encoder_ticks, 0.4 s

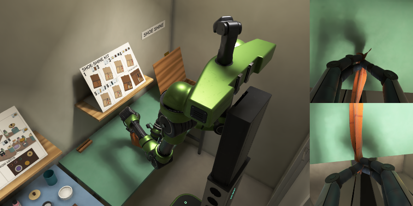R joints -34 -10 115 31 -79 122, 356 21 1001, 7 0 -100, 2 -100 1, 0, tips 0 -6 141, 12 5 144, -12 7 144. L joints -16 10 91 36 -81 105, 552 25 1001, 17 0 -99, 3 -100 1, 0, tips 0 5 141, 12 -6 143, -12 -5 144. Torso joints 808. Base. Camera -290 818 2240, 48 -58 -66, -77 -64 0
1667,1931,3356,2403,1144,3438,0,0,-6,141,12,5,144,-12,7,144,1863,2166,3088,2454,1131,3243,0,0,5,141,12,-6,143,-12,-5,144,808,0,0,2048

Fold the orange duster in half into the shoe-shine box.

1690,1918,3400,2411,1110,3432,0,0,10,133,12,-10,136,-12,-7,138,1842,2169,3116,2439,1126,3270,0,0,-10,133,12,7,137,-12,8,137,808,0,0,2048
